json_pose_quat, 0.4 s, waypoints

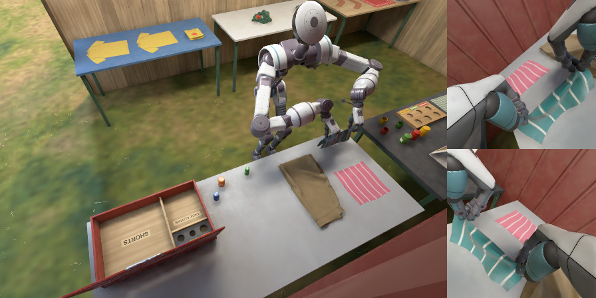R 587 14 149, 0 0 -100, 98 18 0, 0, tips 22 49 152, 30 68 154, 6 67 154. L 592 212 151, 1 1 -100, -98 22 0, 0, tips 22 -48 154, 31 -65 155, 5 -59 154. Base. Camera 1280 -1078 1369, -57 25 -78, 39 92 0
{"right": {"position": [0.587, 0.014, 0.149], "rotation": [0.002, 0.640, 0.768, 0.000], "gripper": 0.000, "thumb": [0.022, 0.049, 0.152], "index": [0.030, 0.068, 0.154], "middle": [0.006, 0.067, 0.154]}, "left": {"position": [0.592, 0.212, 0.151], "rotation": [0.005, -0.626, 0.780, 0.001], "gripper": 0.000, "thumb": [0.022, -0.048, 0.154], "index": [0.031, -0.065, 0.155], "middle": [0.005, -0.059, 0.154]}, "base": [0.000, 0.000, 0.000]}

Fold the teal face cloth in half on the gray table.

{"right": {"position": [0.580, 0.015, 0.156], "rotation": [0.001, 0.640, 0.768, -0.001], "thumb": [0.023, 0.064, 0.147], "index": [0.030, 0.057, 0.150], "middle": [0.006, 0.062, 0.151]}, "left": {"position": [0.584, 0.212, 0.158], "rotation": [0.004, -0.626, 0.780, 0.002], "thumb": [0.025, -0.085, 0.137], "index": [0.028, -0.040, 0.143], "middle": [0.007, -0.049, 0.148]}}
